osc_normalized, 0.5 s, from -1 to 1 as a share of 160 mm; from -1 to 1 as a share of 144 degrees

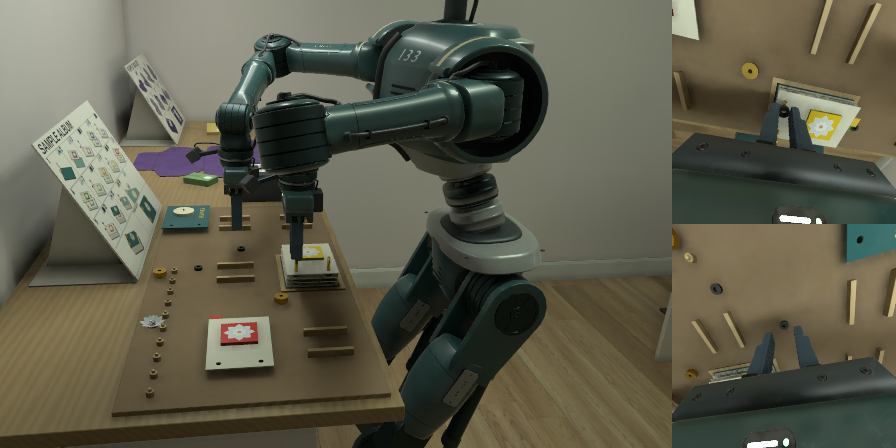R 406 -131 74, 1 1 -100, -2 -100 -1, 28. L 303 45 81, 0 0 -100, -2 -100 0, 15. Base. Camera 414 1057 527, -17 -92 -36, -99 17 3

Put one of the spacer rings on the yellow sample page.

[0.000, 0.000, 0.000, 0.000, 0.000, 0.000, 0.49, -0.004, -0.003, -0.032, 0.000, 0.000, 0.000, 0.82, 0.000, 0.000, 0.000]
